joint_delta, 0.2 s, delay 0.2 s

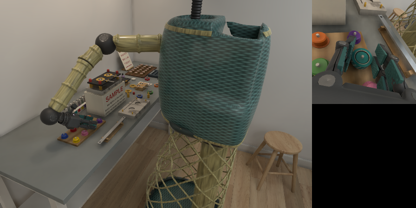R joints 92 -22 50 70 -54 -109 16, 539 205 897, -35 -77 -53, -91 42 -1, 44. Torso joints 752. Base. Camera -202 945 1575, 36 -79 -49, -91 -42 2

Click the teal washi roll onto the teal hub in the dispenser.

R493499492499497508498487 T496 B500500500
